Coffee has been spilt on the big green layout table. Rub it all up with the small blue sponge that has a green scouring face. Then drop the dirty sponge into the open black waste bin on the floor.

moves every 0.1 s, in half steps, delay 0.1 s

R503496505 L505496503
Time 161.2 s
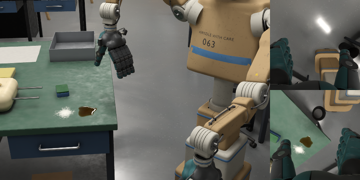C526 R473654640501600500578499438156t500404681i543593684m514593684r486593684l457593684e503530692 L556719482500600501422500563156t500597680i543407683m514407683r486407683l457407683e613643543

R493494512501494502500t500506500i500494500m500494500r500494500l500494500
R471492522502486501500t500511500i500489500m500489500r500489500l500489500
R449488534503478503500t500511500i500489500m500489500r500489500l500489500
R435488542505472505500t500510499i500489500m500489500r500489500l500489500
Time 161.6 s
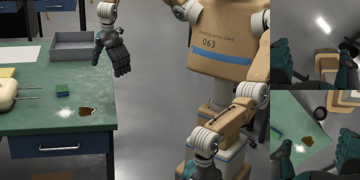C526 R466654644500600501584501446145t500413682i543583684m514583684r486583684l457583684e501533698 L556719482500600501422500563156t500597680i543407683m514407683r486407683l457407683e613642543

R427486546506470507500t500509499i500489500m500489500r500489500l500489500
R425486547506468507500t500509499i500489499m500489499r500489499l500489499
R426486549506468507500t500510499i500490499m500490499r500490499l500490499
R426486549506468509500t500510500i500489500m500489500r500489500l500489500
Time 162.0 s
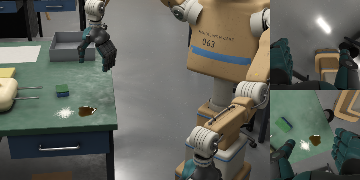C526 R449652653496600503595505468121t500423681i543570683m514570683r486570683l457570683e497540705 L556719482500600501422500563156t500597680i543407683m514407683r486407683l457407683e613642542

R426486549504468509500t500511500i500495500m500495500r500495500l500495500
R428484548504468509500t500510500i500495500m500495500r500495500l500495500
R426484549504468509500t500504500i500496500m500496500r500496500l500496500
R425486547504468509500t500504500i500497500m500497500r500497500l500497500
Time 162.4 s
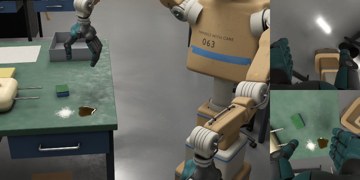C526 R431650663490599504599510492104t500433681i543563683m514563683r486563683l457563683e495544708 L556719482500600501422500563156t500597680i543407683m514407683r486407683l457407683e613642542

R427486546503468510500
R427484546503468510500t500508500i500497500m500497500r500497500l500497500
R431484545503470510500t500501500i500499500m500499500r500499500l500499500
R438486539502472508500t500505500i500497500m500497500r500497500l500497500
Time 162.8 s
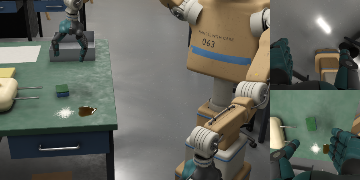C526 R414648672485599501597515516098t500437681i543560683m514560683r486560683l457560683e493547706 L556719482500600501422500563156t500597680i543407683m514407683r486407683l457407683e613642542

R452488529500478508500t500499500i500501500m500501500r500501500l500501500
R468488521500484508500
R487490514501492504500
R500492506501498502500
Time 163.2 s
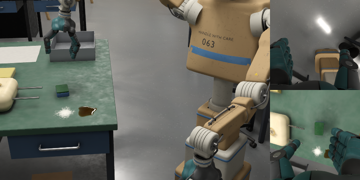C526 R405648677482598499594518529098t500437681i543561684m514561684r486561684l457561684e491548702 L556719482500600501422500563156t500597680i543407683m514407683r486407683l457407683e613643542

hold
R509494504501500502500
R509494504
hold
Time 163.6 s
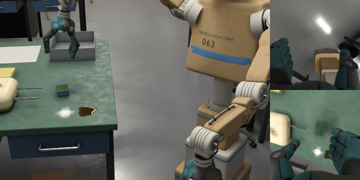C526 R404647677481598499594519529099t500437681i543561684m514561684r486561684l457561684e491548703 L556719482500600501422500563156t500597680i543407683m514407683r486407683l457407683e613642542

R509498502 L503500503
R509510502e494516477 L505510503e489502497
R509524504e495532481 L505524503e491520496
R509536504e495542481 L505540505e491530496
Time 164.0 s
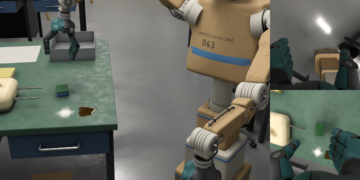C526 R405651677481598499594519529099t500437681i543561684m514561684r486561684l457561684e491552702 L556723482500600501422500563156t500597680i543407683m514407683r486407683l457407683e613646542

R507544502e492544477 L503546503e486526495
R509544504e492544477 L505546503e486526495
R509538504e495542481 L505538503e488528495
R509532502e495540481 L505534503e491528496
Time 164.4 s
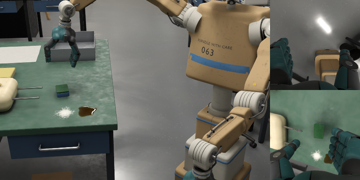C526 R404662677481598499594519529099t500437681i543561684m514561684r486561684l457561684e490561702 L556733482500600501422500563156t500597680i543407683m514407683r486407683l457407683e613655542

R509528504e495540483 L505532503e491528496
R509528504e495540483 L505532503e490528494
R509532504e495540483 L503534503e490528494
R509534502e495540481 L503536503e488530495
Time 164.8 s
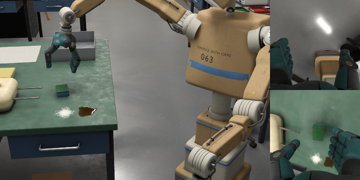C526 R405670677481598499594519529099t500437681i543561684m514561684r486561684l457561684e490570703 L556742482500600501422500563156t500597680i543407683m514407683r486407683l457407683e613664542

R509532502e495540483 L502534501e491530496
R509530502e496540485 L504534501e493532496
R509528504e496540486 L505532503e493534496
R509520504e498538492 L505522503e495534495
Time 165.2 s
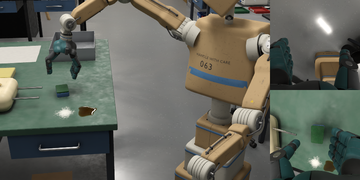C526 R405678677481598499594518529099t500437681i543561684m514561684r486561684l457561684e490579704 L556750482500600501422500563156t500597680i543407683m514407683r486407683l457407683e613674542

R509508504e497526490 L502508501e493520496
hold
hold
R509494504
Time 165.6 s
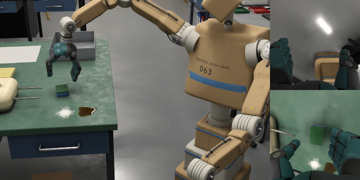C526 R404680677481598499594519529099t500437681i543561684m514561684r486561684l457561684e490582705 L556751482500600500422500563156t500597680i543407683m514407683r486407683l457407683e614678542

L505500503
Ri500499500m500499500r500499500l500499500
R505512503501502498500t500505500i500494500m500494500r500494500l500494500
R498540501500502494500t500511500i500488500m500488500r500488500l500488500
